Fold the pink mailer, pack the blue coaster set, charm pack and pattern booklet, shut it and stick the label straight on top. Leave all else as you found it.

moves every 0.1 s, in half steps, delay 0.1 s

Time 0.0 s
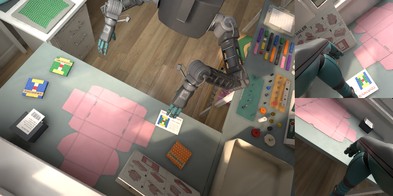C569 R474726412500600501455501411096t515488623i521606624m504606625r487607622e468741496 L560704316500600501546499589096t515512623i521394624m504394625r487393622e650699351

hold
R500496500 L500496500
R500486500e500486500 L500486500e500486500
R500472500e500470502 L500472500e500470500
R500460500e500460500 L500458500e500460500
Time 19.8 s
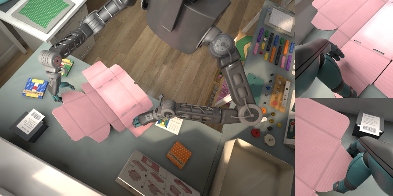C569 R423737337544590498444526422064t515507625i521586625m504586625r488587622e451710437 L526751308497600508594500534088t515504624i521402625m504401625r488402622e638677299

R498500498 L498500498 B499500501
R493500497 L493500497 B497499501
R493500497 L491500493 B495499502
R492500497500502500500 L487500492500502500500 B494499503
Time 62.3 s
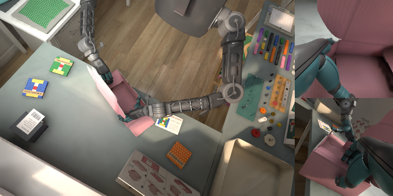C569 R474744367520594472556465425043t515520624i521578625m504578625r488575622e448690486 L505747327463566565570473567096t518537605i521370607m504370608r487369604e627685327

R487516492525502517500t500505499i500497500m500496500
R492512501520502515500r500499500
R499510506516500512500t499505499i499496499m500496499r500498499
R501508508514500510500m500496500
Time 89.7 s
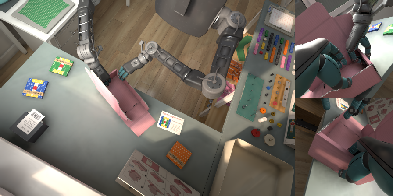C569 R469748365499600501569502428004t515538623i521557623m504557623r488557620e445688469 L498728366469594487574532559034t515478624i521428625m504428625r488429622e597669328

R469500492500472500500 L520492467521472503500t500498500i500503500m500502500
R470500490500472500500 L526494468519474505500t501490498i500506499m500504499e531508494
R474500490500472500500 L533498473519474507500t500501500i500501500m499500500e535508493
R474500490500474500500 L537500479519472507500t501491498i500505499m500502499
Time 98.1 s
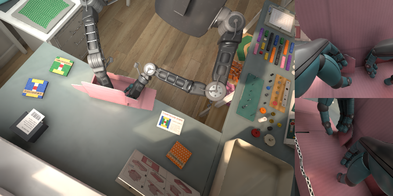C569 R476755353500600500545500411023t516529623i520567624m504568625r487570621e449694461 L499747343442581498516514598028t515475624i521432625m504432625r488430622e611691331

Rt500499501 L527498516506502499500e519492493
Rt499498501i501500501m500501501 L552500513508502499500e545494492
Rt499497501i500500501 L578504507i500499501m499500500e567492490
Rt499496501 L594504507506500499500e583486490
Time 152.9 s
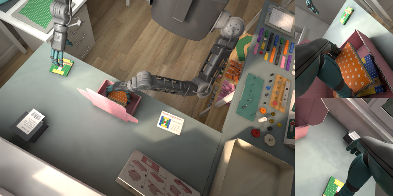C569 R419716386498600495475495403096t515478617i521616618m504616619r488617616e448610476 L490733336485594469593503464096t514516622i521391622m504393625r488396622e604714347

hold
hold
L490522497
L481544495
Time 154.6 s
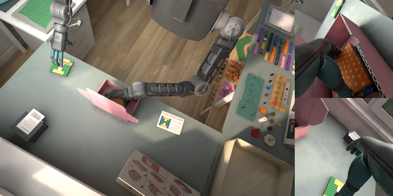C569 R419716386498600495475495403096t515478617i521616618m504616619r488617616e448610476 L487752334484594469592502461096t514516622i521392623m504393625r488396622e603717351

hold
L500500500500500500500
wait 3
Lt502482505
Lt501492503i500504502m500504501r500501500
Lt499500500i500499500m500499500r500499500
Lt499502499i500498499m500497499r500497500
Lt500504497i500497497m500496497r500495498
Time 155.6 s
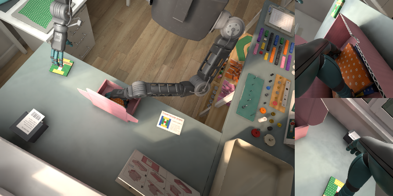C569 R419716386498600495475495403096t515478617i521616618m504616619r488617616e448610476 L487752334484594469592502461096t514518621i521389622m504392625r488395622e603717351

Lt500508495i500494495m500492494r500490495
Lt501505496
Lt499501498i500497498r500493496
Lt501499500
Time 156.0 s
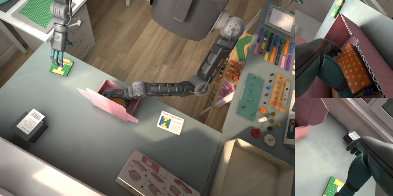C569 R419716386498600495475495403096t515478617i521616618m504616619r488617616e448610476 L487752334484594469592502461096t514524617i521384617m504384619r488385617e603717351

Lt500499501i500501501
Lt503500501
Lt501500500
Lt499500500
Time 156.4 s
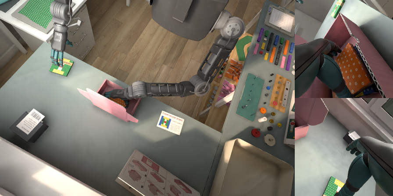C569 R419716386498600495475495403096t515478617i521616618m504616619r488617616e448610476 L487752334484594469592502461096t516523618i521384618m504384619r487383616e603717351

L500486500t499500500
L502464500502500500500
L505440503
L508424511
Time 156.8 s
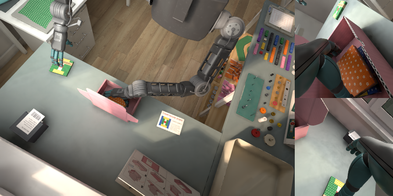C569 R419716386498600495475495403096t515478617i521616618m504616619r488617616e448610476 L487747334484594469592503461096t515523618i521385618m504384619r487383616e603716350

L521420521
L538420523
L558432512502494500500
L576452495506486501500
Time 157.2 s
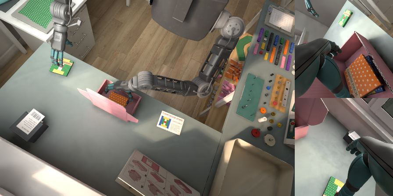C569 R419716386498600495475494403096t515478617i521616618m504616619r488617616e448610476 L493729338484594469592503461096t515523618i521385618m504384619r488383616e605715347

L586468482508482501500
L588474477508480501500e572504494
L587476475508480501500e574500496
L587480473508480501500e573500500
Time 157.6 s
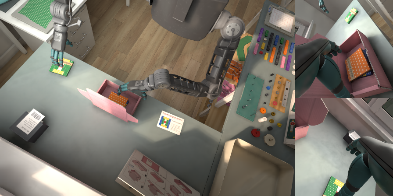C569 R419716386498600495475494403096t515478617i521616618m504616619r488617616e448610476 L512722334487595473597506475096t515523618i521385618m504384619r488383616e619716345

L587484472508480501500
L587484470508480501500
L586486468508482501500
L586488466508482501500t500499500m500500501r500501500
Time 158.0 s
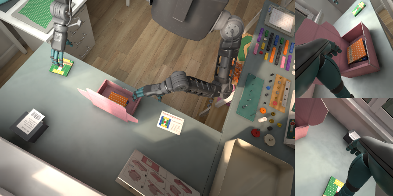C569 R419716386498600495475494403096t515478617i521616618m504616619r488617616e448610476 L531718328489597477599509490096t515523618i521385618m504384619r488383616e635716346

L579492458508476501500
L568496452508470501500m500501501e540506525
L561500449508468501500e516526538
L561502447508466501500e499534547
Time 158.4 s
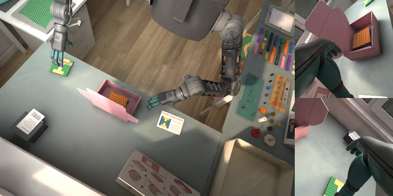C569 R419716385498600495475494403096t515478617i521616618m504616619r488617616e448610476 L547717318492598481599510509096t515522618i521385618m504384620r488384616e648715350

L563502447506466501500e490534546
L565500448506466501500e491526538
L566500450508466501500e487524534
L566500450508466501500e493516525
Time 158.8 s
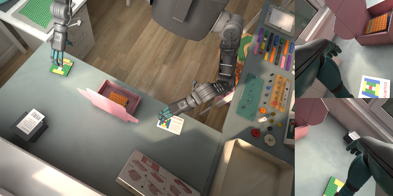C569 R419716386498600495475494403096t515478617i521616618m504616619r488617616e448610476 L561717307495599486593510535096t515522618i521385618m504384620r488384616e648722360

L566500452506466501500
L568498454506466501500
L568498454508466501500e495506511
L568496454508466501500e475514512
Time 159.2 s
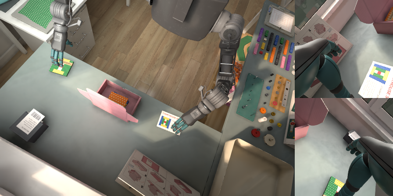C569 R419716386498600495475494403096t515478617i521616618m504616619r488617616e448610476 L576717297496599490581509558096t515522618i521385618m504384620r488384616e649724364

L568496456506466501500e465516509
L571496458506466501500e464514505
L552496470506474501500e474508500
L522498487e488502498
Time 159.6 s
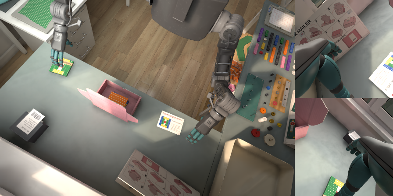C569 R419716386498600495475494403096t515478617i521616618m504616619r488617616e448610476 L591716288496600495564506576096t515522618i521385618m504384620r488384616e642727366

hold
hold
hold
B495500500
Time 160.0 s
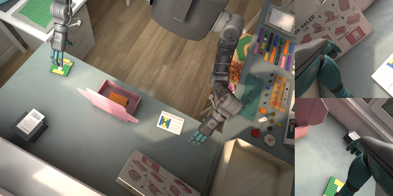C569 R419716386498600495475495403096t515478617i521616618m504616619r488617616e448610476 L592716287497600496562505578096t515522618i521385618m504384620r488384616e641727366

B482500499
B467500498
B459500497
L503502506 B462500498
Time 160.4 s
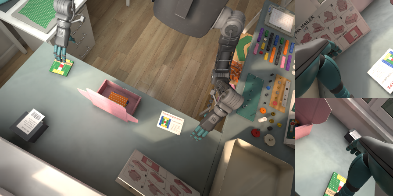C569 R423715394498600495474495403096t515478617i521616618m504616619r488617616e452610482 L596716295497600496563505578096t515522618i521385618m504384620r488384616e644727372

B474500499
hold
hold
hold
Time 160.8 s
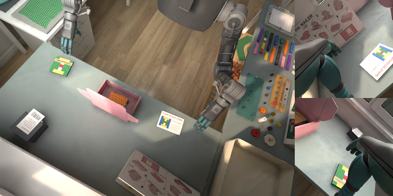C569 R428716404498600495474495404096t515478617i521616618m504616619r488617616e457610494 L600716304497600496563505577096t515522618i521385618m504384620r488384616e649727382

hold
hold
hold
hold
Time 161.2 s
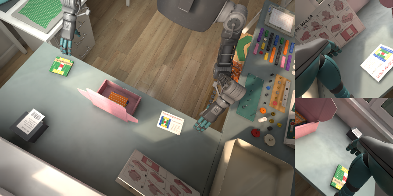C569 R427716403498600495474495404096t515478617i521616618m504616619r488617616e457610493 L599716303497600496563505577096t515522618i521385618m504384620r488384616e648727382

hold
L498500500498502500500
L492498499496508501500
L484496498494514499500
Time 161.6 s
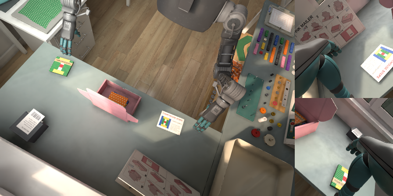C569 R427716403498600495474495404096t515478617i521616618m504616619r488617616e457610493 L599715303496600495564506577096t515522618i521385618m504384620r488384616e649727382

L475494497490518499500
L467494499486524500500e507496495
L462492499484528498500e511494492
L456490500482534499500e511492490
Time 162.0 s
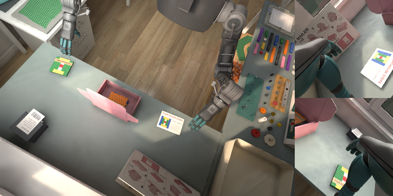C569 R427716403498600495474495404096t515478617i521616618m504616619r488617616e457610493 L593714302496599487575512565096t515522618i521385618m504384620r488384616e649727381

L448488501478538501500e509492491
L442488504474542502500e511492490
L439488509472546502500e513492490
L433488512468548504500e513490490
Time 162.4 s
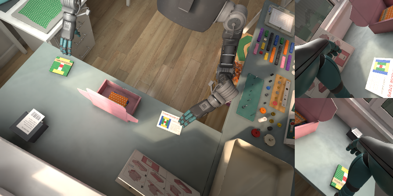C569 R427716403498600495474495404096t515478617i521616618m504616619r488617616e457610493 L581712303489595472591521537096t515522618i521385618m504384620r488384616e651725379

L430488516466548505500e515490490
L426486521465548507500e516488488
L427486525463548511500e516488488
L427486528462548514500e519486489
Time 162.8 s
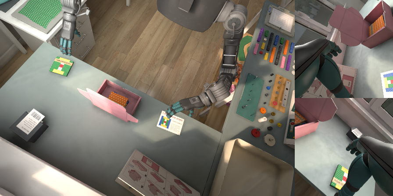C569 R427716403498600495474495404096t515478617i521616618m504616619r488617616e457610493 L565708306472585455595529496096t515522618i521385618m504384620r488384616e655723376

L430486530460544516500e518484487
L432486532460540520500e520482487
L436484531461536524500e524480484
L443482526466528529500e526476484
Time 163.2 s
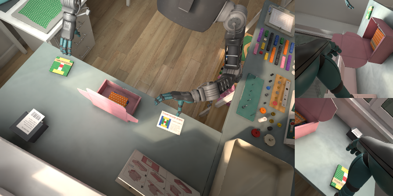C569 R427716403498600495474495404096t515478617i521616618m504616619r488617616e457610493 L549704312446564446584534457096t515522618i521385618m504384620r488384616e659719373

L458478514476514534500e530474484
L475474497491500536500e534470483
L495472477507488537500e534468483
L512470456521478537500e534464485
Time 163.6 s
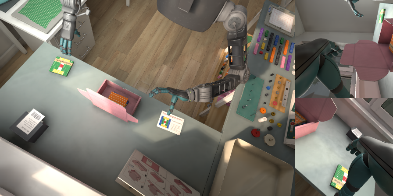C569 R427716403498600495474495404096t515478617i521616618m504616619r488617616e457610493 L540698313430541442571547447096t515522618i521385618m504384620r488384616e665713369

L528470441532472538500e536462487
L541474434538468539500e535462489
L545482433546466538500e531464490
L537490446551470535500e523472491
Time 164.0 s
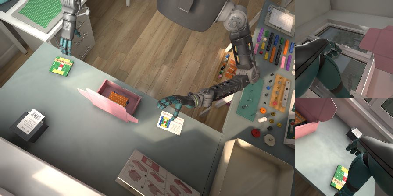C569 R427716403498600495474495404096t515478617i521616618m504616619r488617616e457610493 L547693300432537437562575478096t515522618i521385618m504384620r488384616e673705366

L522492467551480533500e511482492
L510492482547486532500e503490493
L504490487544484528500e497494494
L504498487542482522500e493498493
